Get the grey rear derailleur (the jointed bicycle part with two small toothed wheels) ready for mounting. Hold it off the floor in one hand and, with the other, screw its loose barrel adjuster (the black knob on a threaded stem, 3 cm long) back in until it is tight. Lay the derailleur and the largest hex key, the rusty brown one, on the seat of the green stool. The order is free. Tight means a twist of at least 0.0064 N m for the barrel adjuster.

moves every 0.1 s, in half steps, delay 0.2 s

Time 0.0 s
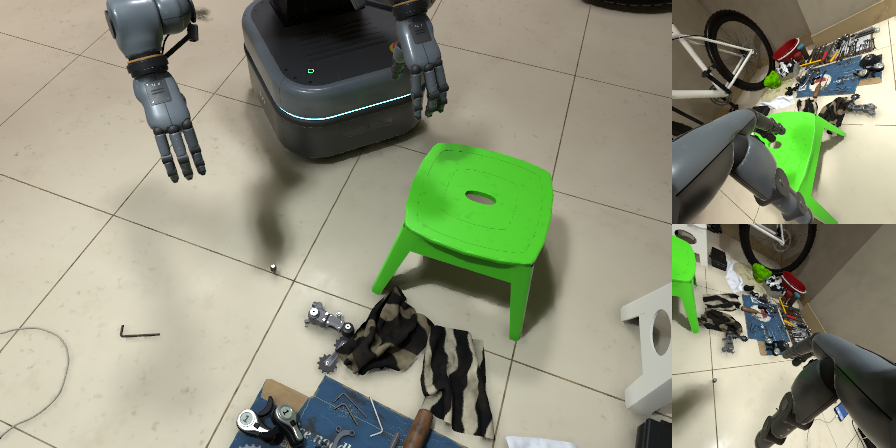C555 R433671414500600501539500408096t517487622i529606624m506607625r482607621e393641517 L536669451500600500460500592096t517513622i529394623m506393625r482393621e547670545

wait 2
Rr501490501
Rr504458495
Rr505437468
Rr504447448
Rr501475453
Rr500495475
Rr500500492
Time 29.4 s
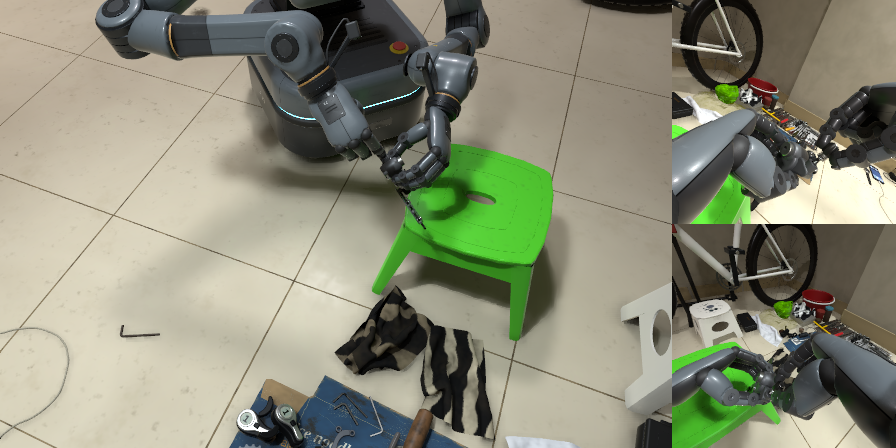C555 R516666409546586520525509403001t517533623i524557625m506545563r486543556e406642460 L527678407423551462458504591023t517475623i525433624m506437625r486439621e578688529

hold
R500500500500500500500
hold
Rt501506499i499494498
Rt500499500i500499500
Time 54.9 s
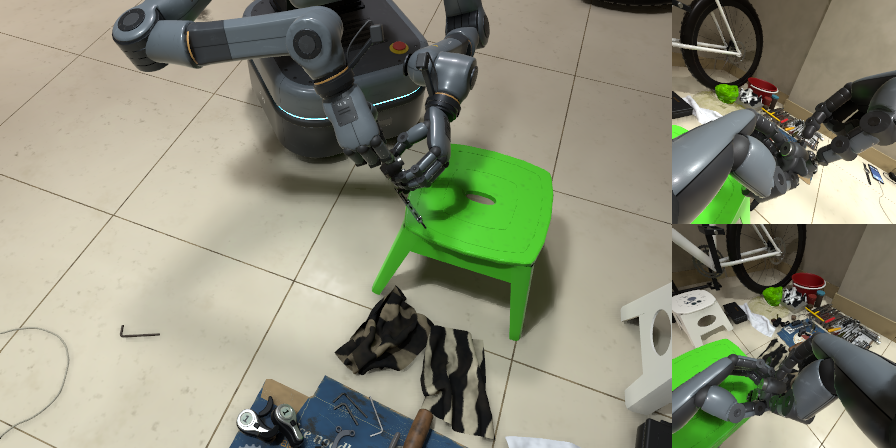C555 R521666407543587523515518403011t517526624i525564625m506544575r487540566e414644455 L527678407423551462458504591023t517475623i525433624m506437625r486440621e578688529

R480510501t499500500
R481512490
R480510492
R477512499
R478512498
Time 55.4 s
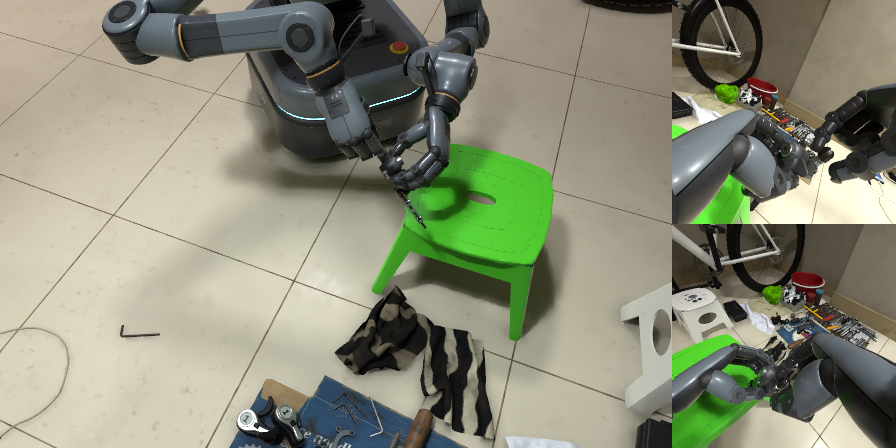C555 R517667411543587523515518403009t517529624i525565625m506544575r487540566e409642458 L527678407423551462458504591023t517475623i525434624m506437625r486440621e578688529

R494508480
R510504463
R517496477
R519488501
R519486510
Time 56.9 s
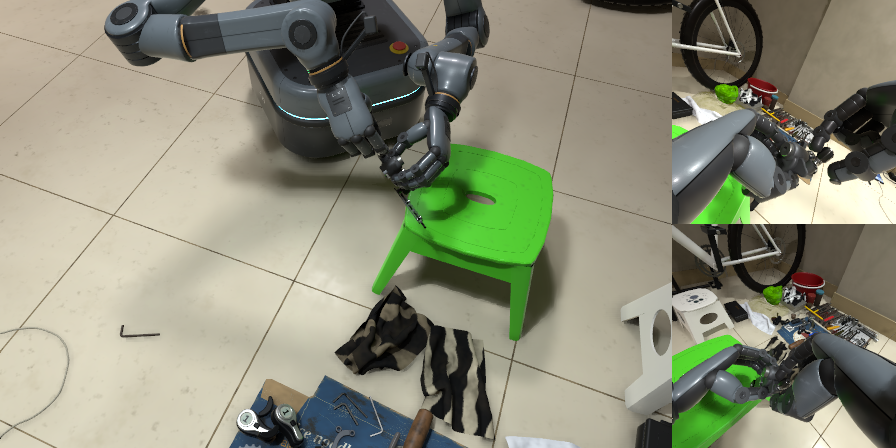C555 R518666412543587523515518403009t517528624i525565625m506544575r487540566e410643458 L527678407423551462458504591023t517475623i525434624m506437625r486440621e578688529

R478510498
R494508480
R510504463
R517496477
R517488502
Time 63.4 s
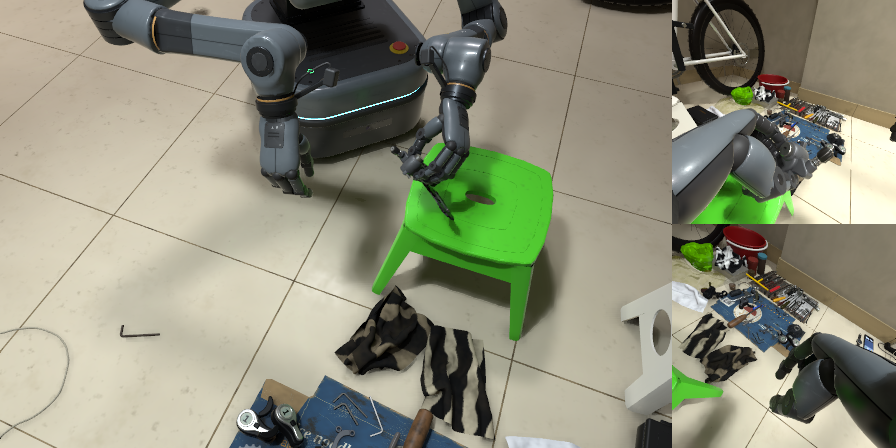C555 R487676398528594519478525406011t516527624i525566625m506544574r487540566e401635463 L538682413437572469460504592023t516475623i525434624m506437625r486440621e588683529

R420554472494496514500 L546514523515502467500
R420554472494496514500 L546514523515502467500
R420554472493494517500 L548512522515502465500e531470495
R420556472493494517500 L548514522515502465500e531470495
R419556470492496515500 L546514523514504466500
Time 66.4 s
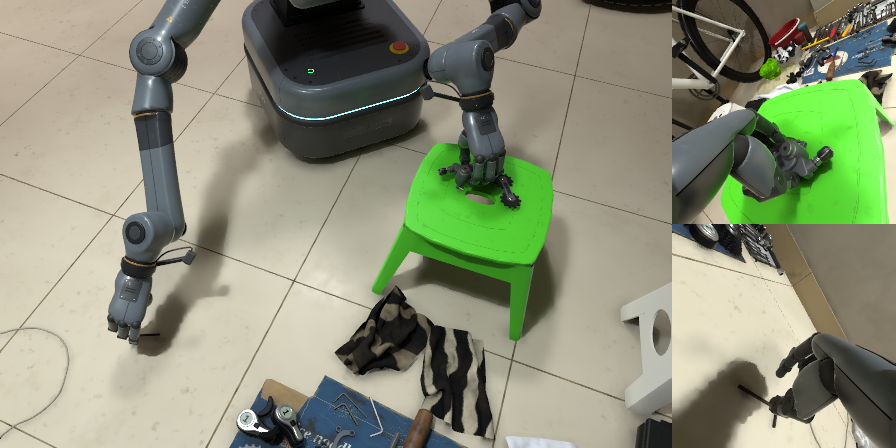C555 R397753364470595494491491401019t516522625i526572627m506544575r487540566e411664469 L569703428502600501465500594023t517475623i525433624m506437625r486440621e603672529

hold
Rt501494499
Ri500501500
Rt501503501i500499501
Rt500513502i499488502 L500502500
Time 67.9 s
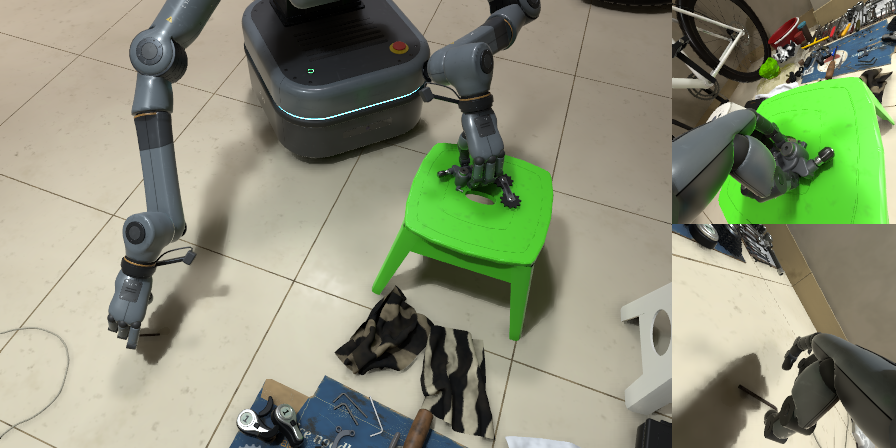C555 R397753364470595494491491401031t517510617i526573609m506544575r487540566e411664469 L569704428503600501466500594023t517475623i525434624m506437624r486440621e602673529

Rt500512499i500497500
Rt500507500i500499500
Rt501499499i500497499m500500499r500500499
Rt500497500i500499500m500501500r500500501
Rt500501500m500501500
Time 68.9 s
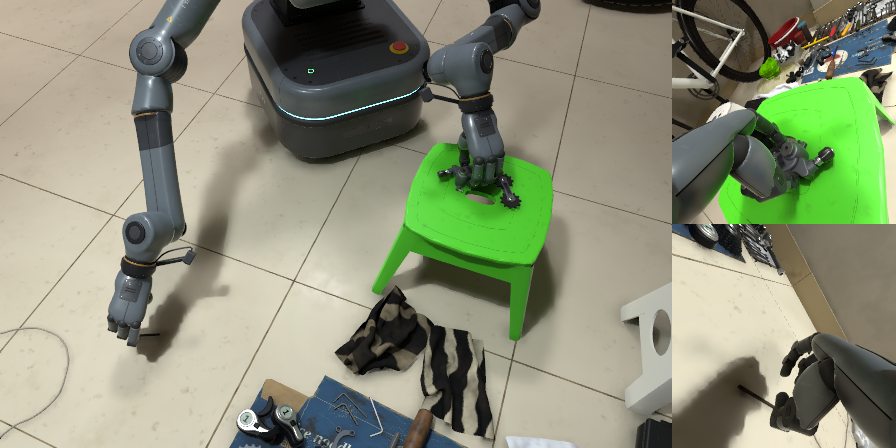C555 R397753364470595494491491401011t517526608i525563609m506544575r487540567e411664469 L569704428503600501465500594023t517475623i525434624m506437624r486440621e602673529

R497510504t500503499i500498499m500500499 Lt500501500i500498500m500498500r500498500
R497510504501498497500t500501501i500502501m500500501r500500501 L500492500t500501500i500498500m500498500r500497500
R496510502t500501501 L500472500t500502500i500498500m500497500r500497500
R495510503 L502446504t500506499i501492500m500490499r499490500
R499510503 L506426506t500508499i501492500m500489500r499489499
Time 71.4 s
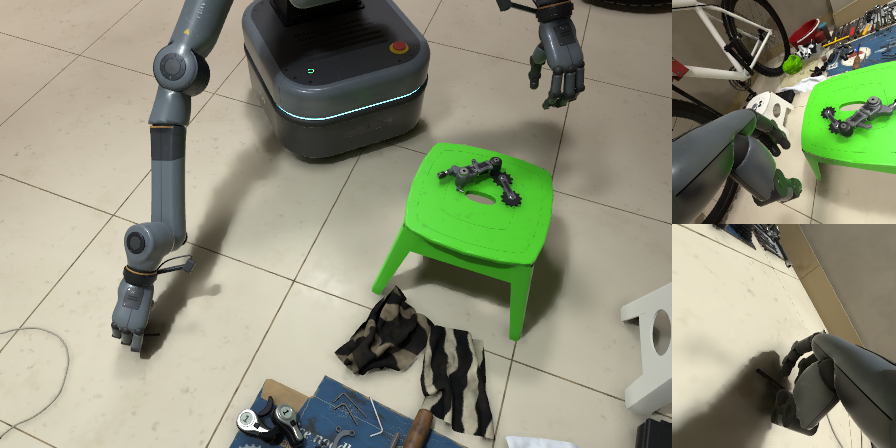C555 R395763366471596495492492401008t517529608i525563609m506544575r487540567e422671466 L603674457503600500466501594043t517483623i526424624m506424625r485423621e618661560

R503514501
R501500502
R501498502
hold
hold
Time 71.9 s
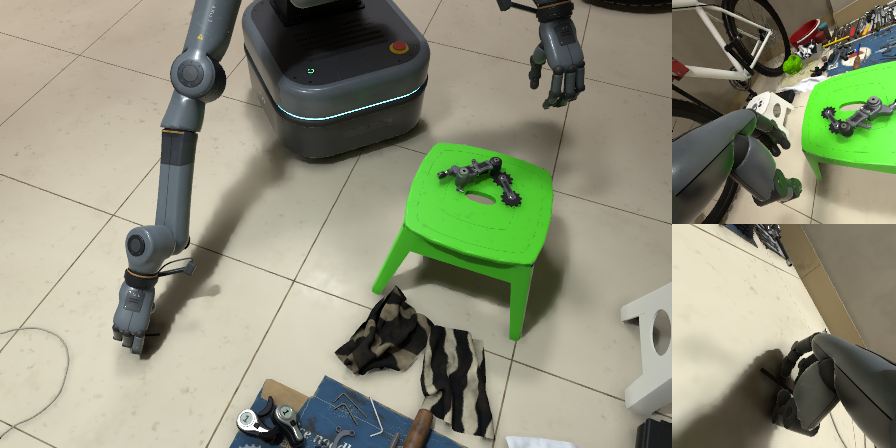C555 R395765366471596495492492401007t517529607i525563609m506544575r487540567e428672464 L603674457503600500466501594043t517483623i526424624m506424625r485423621e618661560

hold
hold
R500500500t500505500i499495500
hold
R500502500i499495500
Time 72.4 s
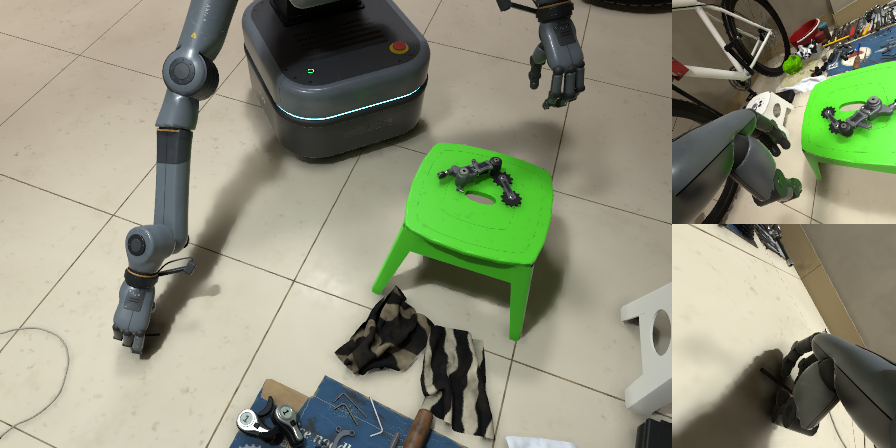C555 R395765366471596495492492401008t517529607i525563609m506544575r487540567e426672465 L603674457503600500466501594043t517483623i526424624m506424625r485423621e618661560

Rt500502500i499495500
Rt500502500i500495500
Rt500502500i500495500
Rt500503500i500495500
Rt500504500
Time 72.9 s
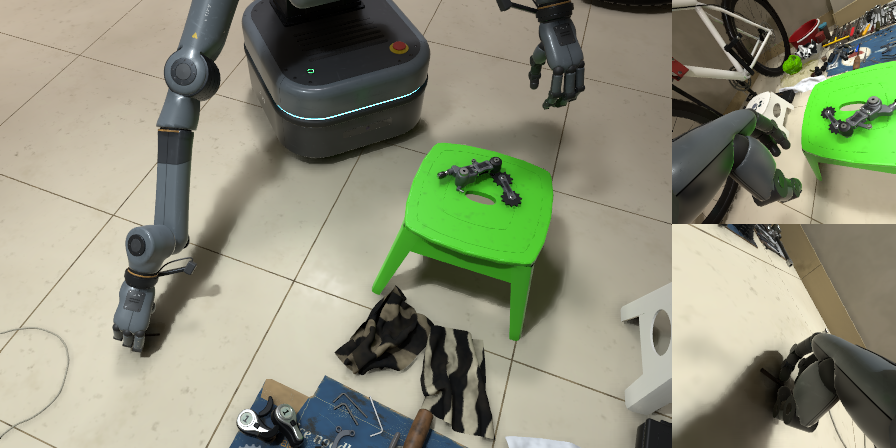C555 R395765366471596495492492401000t517534608i525556609m506544575r487540567e427672465 L603674457503600500466501594043t517483623i526424624m506424625r485423621e618661560

Rt500504500
Rt500501499i500499499
Rt501503498i500497498m500500498r500500498
Rt501505497i500495497m500500497r500500497
Rt501506497
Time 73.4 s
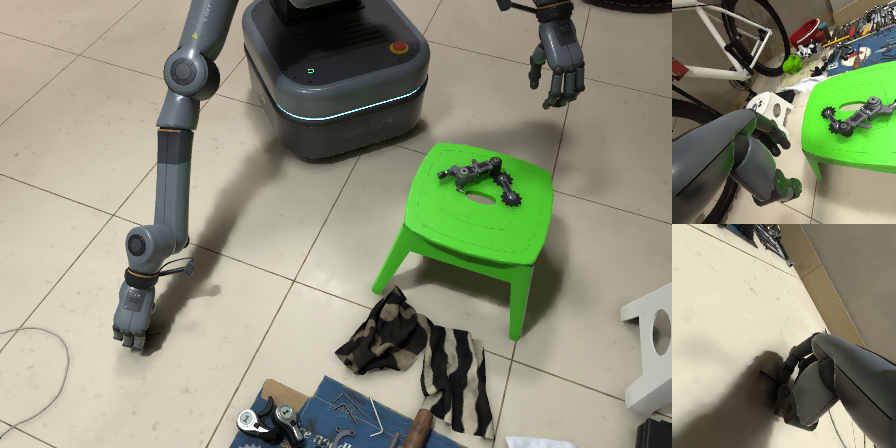C555 R395765366471596495492492401000t517536608i524552609m506544575r487540567e427672465 L603674457503600500466501594043t517483623i526424624m506424625r485423621e618661560

Ri499494497m500500497r500500497
Rm500500497r500500497
Rm500500497
Rm500500497r500500497
R500498500
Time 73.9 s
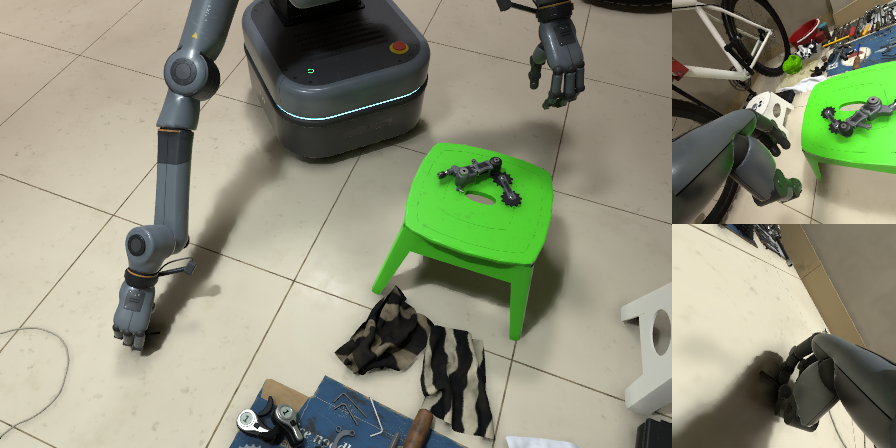C555 R395765366471596495492492401000t517536608i524552609m506544571r487540563e427672465 L603674457503600500466501594043t517483623i526424624m506424625r485423621e618661560

R500492500m500500497r500500497
R500482500i500495497m500500497r500501497
R500476500t502503498i500497498m500500497r500501498
R503468501i500498499m500500499r500502500
R507454501t501503499m500500501r500501501
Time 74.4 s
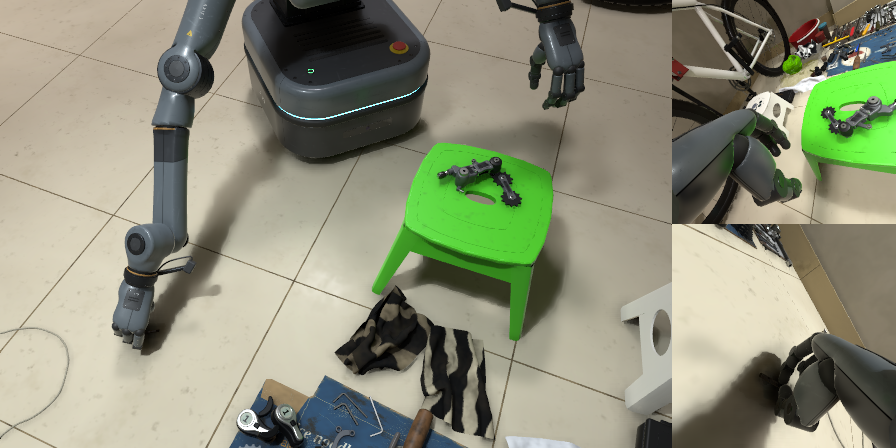C555 R395763366471596495492492401000t517536608i524552609m506544566r487541558e422671466 L603674457503600500466501594043t517483623i526424624m506424625r485423621e618661560

R525440505r500500502
R555436510499502498500t501504498i500497498r500500501
R577442514i500496498
R588446517501502497500t501505497i500495497m500500498r500501498e471474509
R593450517503504496500t501506497m500501498e481476503
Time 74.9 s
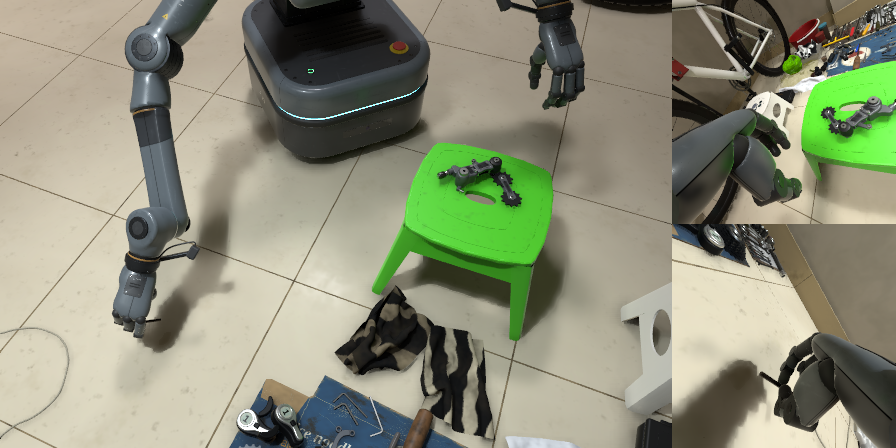C555 R401750367471596494491491401000t517536608i524552609m506544566r487542559e407663472 L603674457503600500466501594043t517483623i526424624m506424625r485423621e618661560

R593452519503504496500e490484498
R594452516m500501499r500500499e498492496
R594452516501504497500m500500499e504496491
R594452516
R593452517501502497500
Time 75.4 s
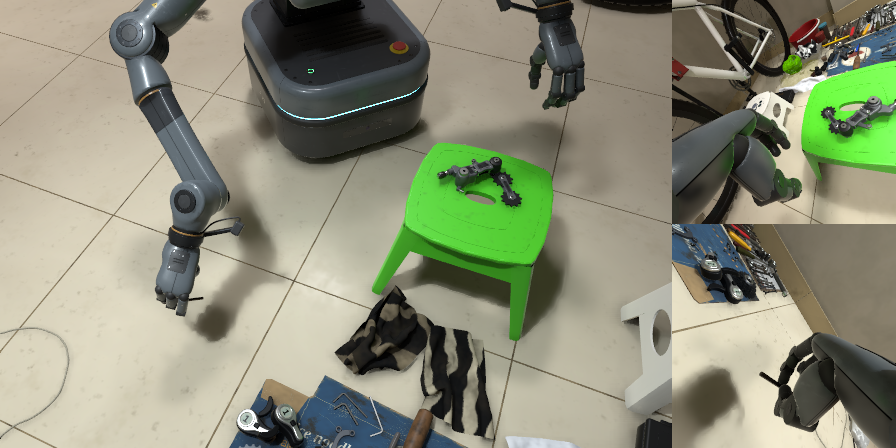C555 R423738372473596496488492401000t517536608i524551609m506545564r486543557e402658474 L603674457503600500466501594043t517483623i526424624m506424625r485423621e618661560

R594450516501504497500
R593452519503504496500
R595452518
R593452517501502497500e532506472
R591452518501504497500t501505497
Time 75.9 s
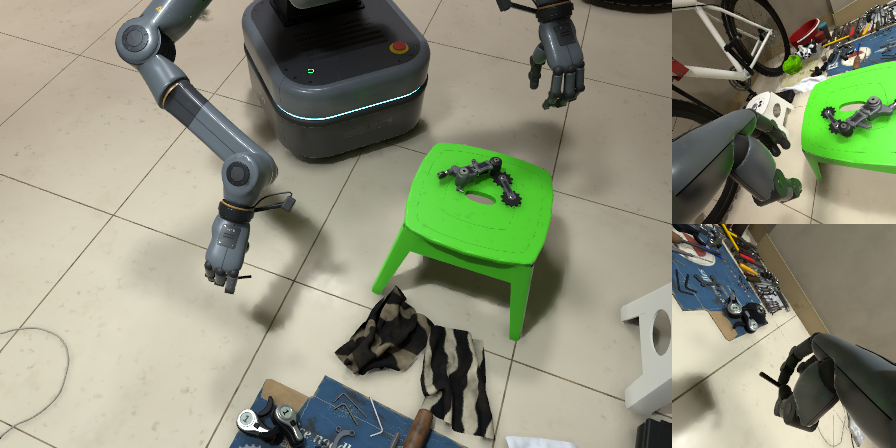C555 R451723377476597497484493401000t517536608i524551609m506545564r486543557e407660470 L603674457503600500466501594043t517483623i526424624m506424625r485423621e618661560

R593450517501504497500t501506497
R593452517502504499500
R593454517502504499500t501505497
R595454518501502497500t501503498i500497498
R595456518501502497500t501504498m500500501e564502466
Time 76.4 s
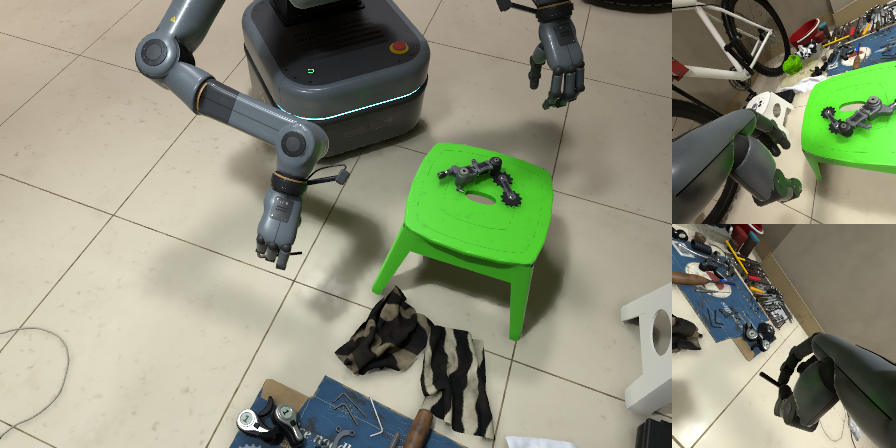C555 R476710382478597498481493402000t517536608i524551609m506545564r486543557e418663462 L603674457503600500466501594043t517483623i526424624m506424625r485423621e618661560

R595458518501504497500t501503499m500500502r500500501e570498465
R598460518501504497500r500499502e576498469
R598464518501502497500t501504498
R598466518501502497500t501505498i500496498r500500501
R598472518501504497500t501506497i500496497m500500499r500501499
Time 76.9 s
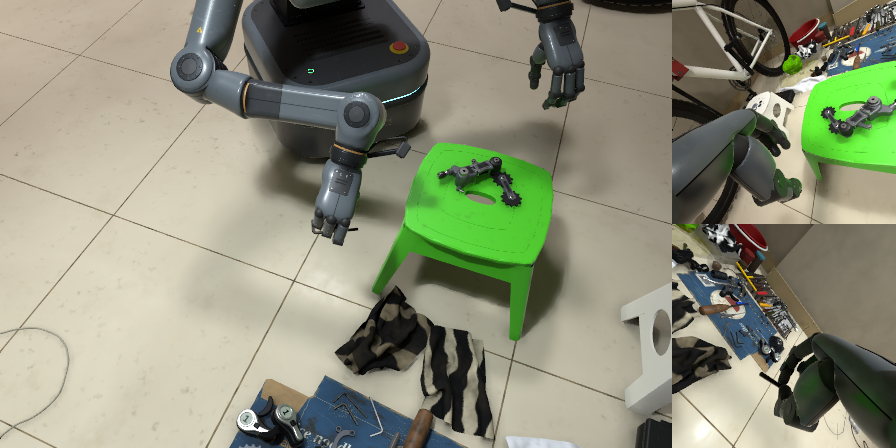C555 R502698388480598499478494403000t517536608i524551609m506545565r487542558e437664454 L603674457503600500466501594043t517483623i526424624m506424625r485423621e618661560

R600476518501504497500t501505498i500496498
R603484520t501506497m500500498r500501498
R603492520501502497500i499495497r500500499e590480495
R605498519500504496500e591476502
R605502519t501507497i499494497
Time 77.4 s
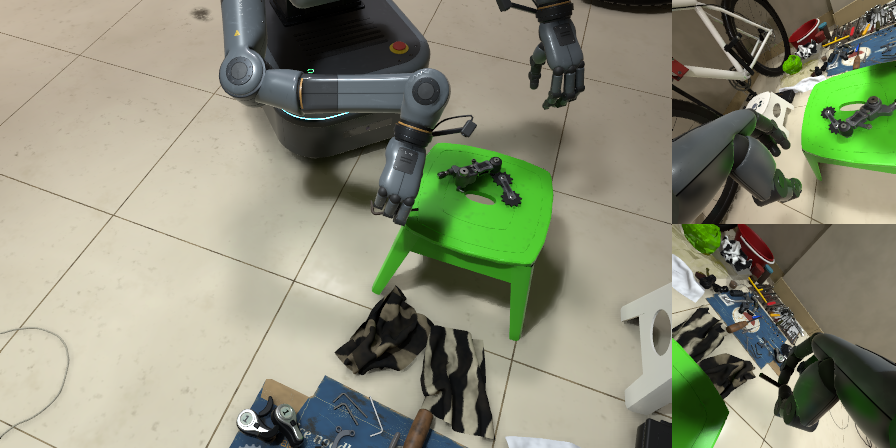C555 R529691394482598500475496403000t517536608i524551609m506545564r486543557e461662450 L603674457503600500466501594043t517483623i526424624m506424625r485423621e618661560

R605508519501502497500
R602512518500502496500
R588530517498502496500
R561556513499502498500
R535568506
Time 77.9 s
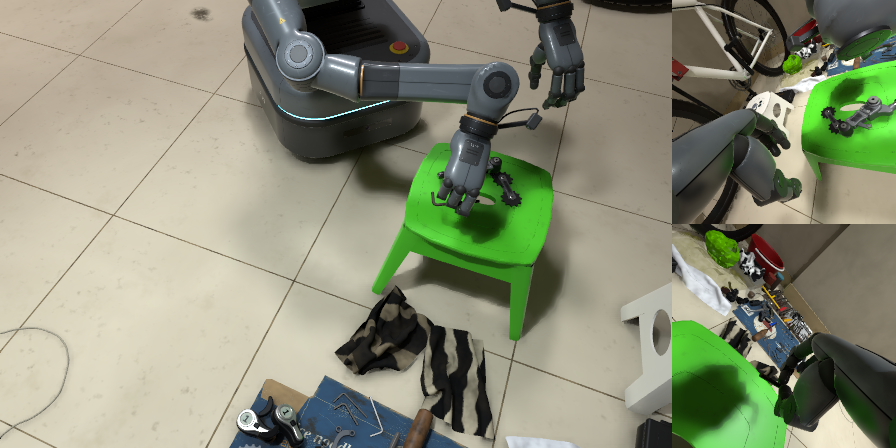C555 R558692399484599501472497404000t517536608i524551609m506545563r486543557e487655455 L603674457503600500466501594043t517483623i526424624m506424625r485423621e618661560

R514562501
R502542499
R497518499
R497504499t502505497i500496497
R499500498t501504498i500497498m500500501r500500501
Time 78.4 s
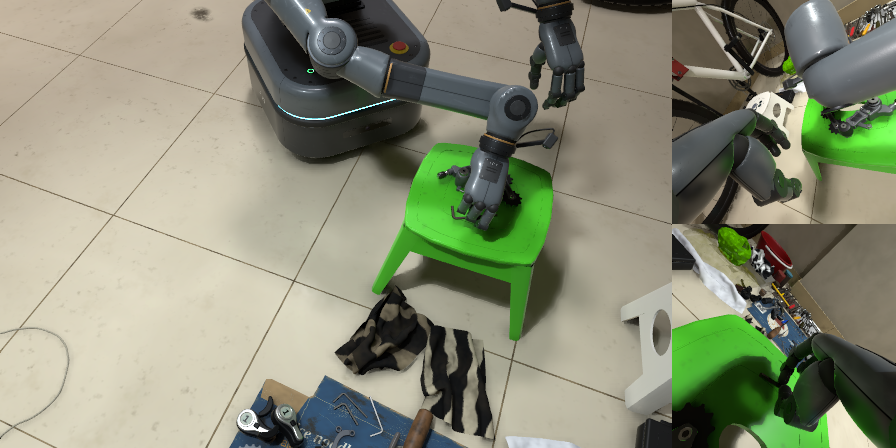C555 R567706401484599501471497404000t517536608i524551609m506545563r486543557e498654462 L603674457503600500466501594043t517483623i526424624m506424625r485423621e618661560

Rm500499502r500499502
Rm500499503
R500502500r500499502
R500506500
R500510500
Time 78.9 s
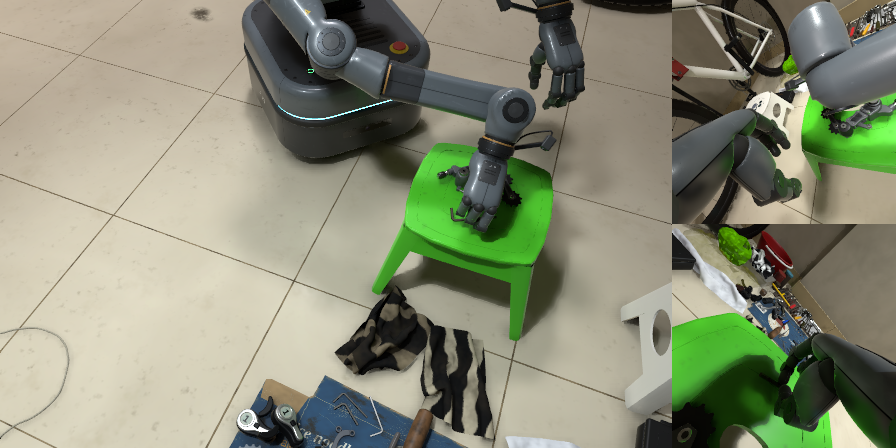C555 R567707401485599501471497404000t517536608i524551609m506544565r487542558e498655462 L603674457503600500466501594043t517483623i526424624m506424625r485423621e618661560

R500512500
R500512500
R500512500
R500500500m500500501
hold
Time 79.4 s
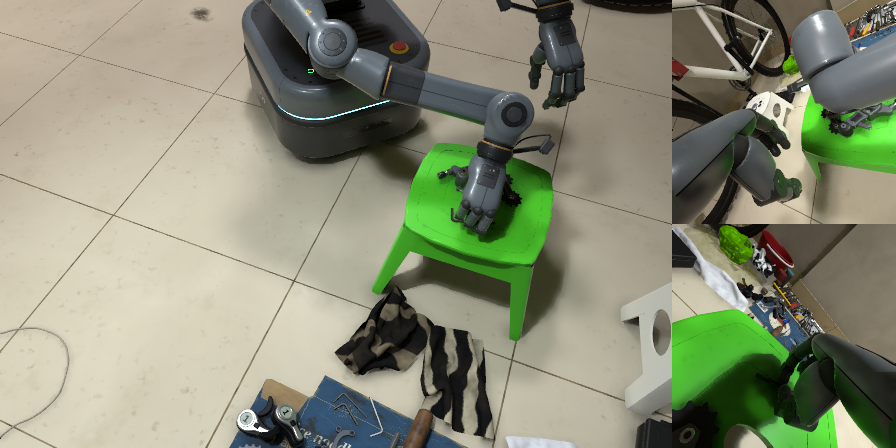C555 R567710401485599501471497404000t517536608i524551609m506544566r487542559e498655463 L603674457503600500466501594043t517483623i526424624m506424625r485423621e618661560

hold
Rm500500499
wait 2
Rr500500499
Rt501502499i500499499
Rt500499500i500501500r500500501
Rr500500501
Rt500498500i500502500
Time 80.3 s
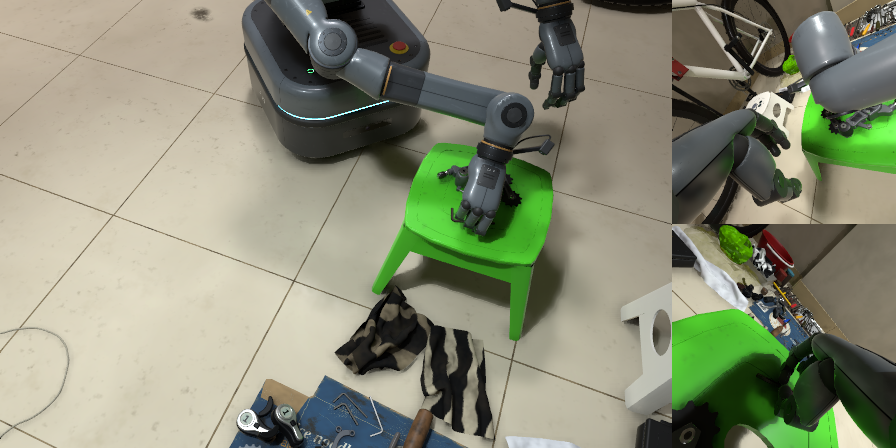C555 R567710401485599501471497404000t517536608i524551609m506544566r487542559e498655463 L603674457503600500466501594043t517483623i526424624m506424625r485423621e618661560

Rt500496500i500504500m500500501
Rt500492500i501511500m500500505r500499503
Rt500492500i501511500m500500506r500499505
Rt501496500m500500506r500499505
Rt500499500m500500504r500500504
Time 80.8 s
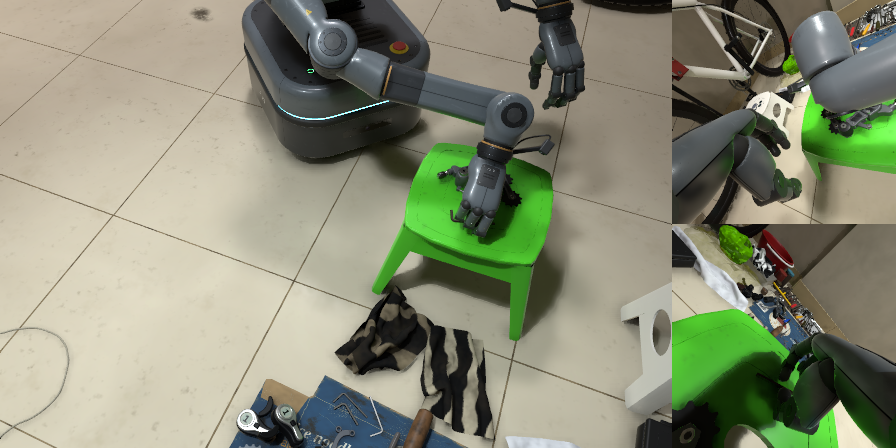C555 R567710401485599501471497404004t517531608i525559609m506544569r487541561e498655463 L603674457503600500466501594043t517483623i526424624m506424625r485423621e618661560

hold
Rm500500502
R500498500
R500482500
R498460501
R492438502
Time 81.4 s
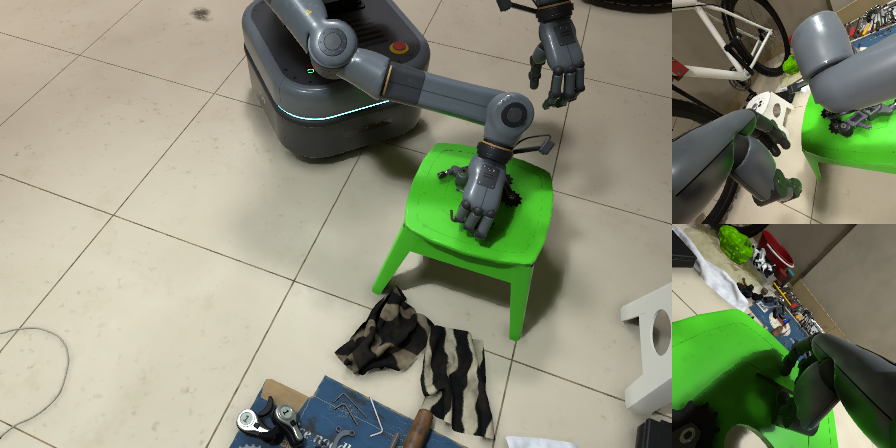C555 R567709401485599501471497404009t517528608i526564609m506544575r487541566e498655463 L603674457503600500466501594043t517483623i526424624m506424625r485423621e618661560

R482422500
R462418502
R441422504e435504462
R429434506e429504463
R429442506e434506474
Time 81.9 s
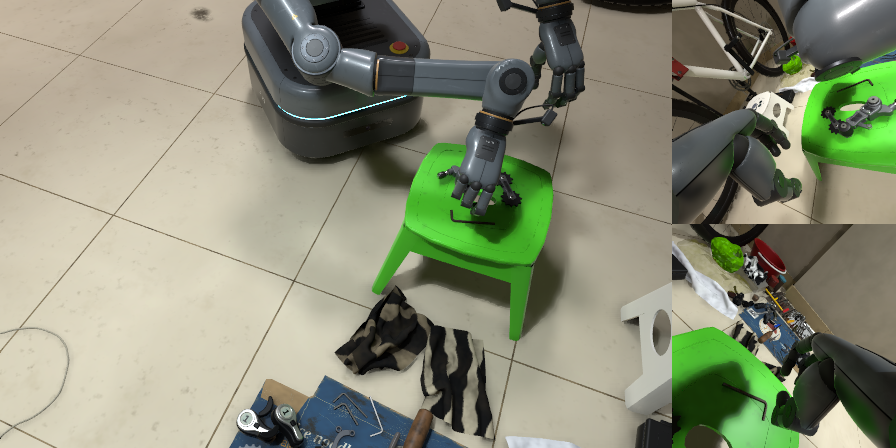C555 R561690401485599501472496404009t517528608i526564609m506544575r487541566e492654457 L603674457503600500466501594043t517483623i526424624m506424625r485423621e618661560

R439454505e446500479
R454462504500500500500e445462461
R472478503501500502500e454448461
R487492500e479470482
Re498492496
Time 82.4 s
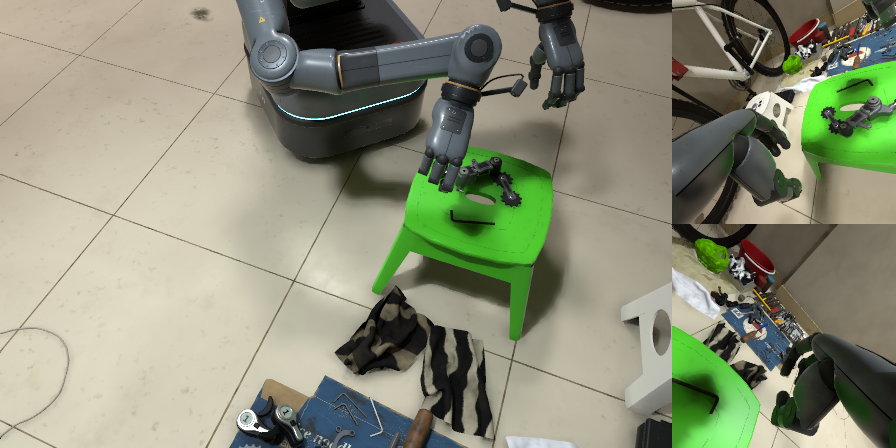C555 R546678402486599500472496404009t517528608i526564609m506544575r487541566e474653448 L603674457503600500466501594043t517483623i526424624m506424625r485423621e618661560

hold
hold
hold
hold
hold
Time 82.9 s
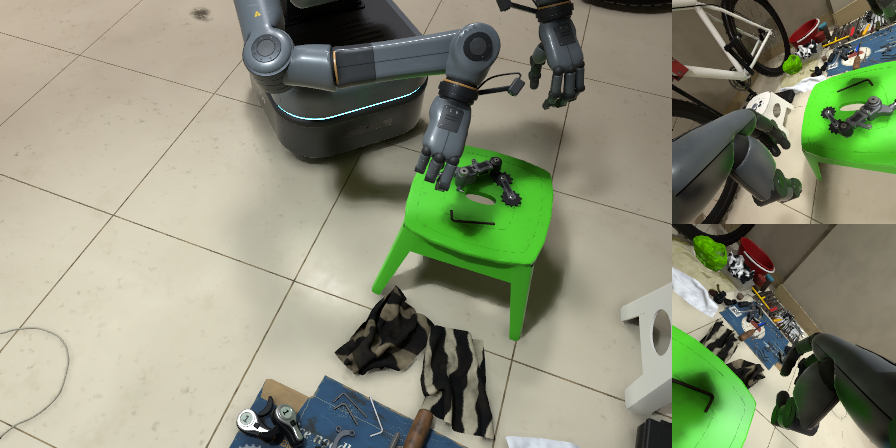C555 R544677402485599501472497404009t517528608i526564609m506544575r487541566e472649446 L603674457503600500466501594043t517483623i526424624m506424625r485423621e618661560

hold
hold
hold
hold
hold
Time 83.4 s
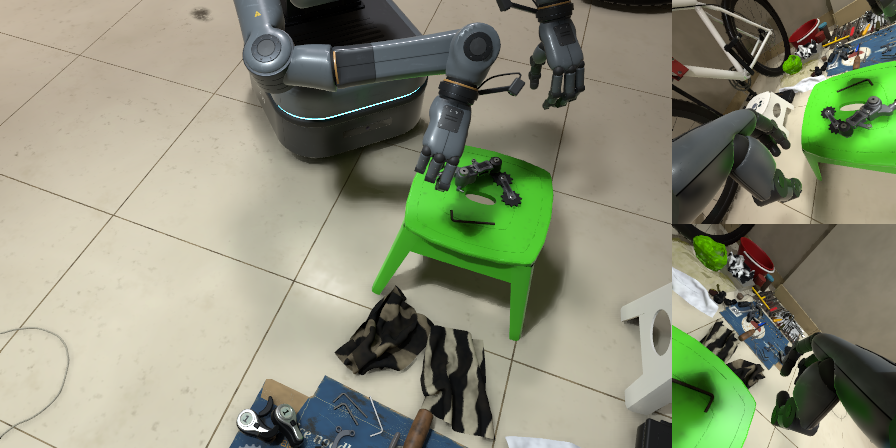C555 R544677402485599501472497404009t517528608i526564609m506544575r487541566e472649446 L603674457503600500466501594043t517483623i526424624m506424625r485423621e618661560

done
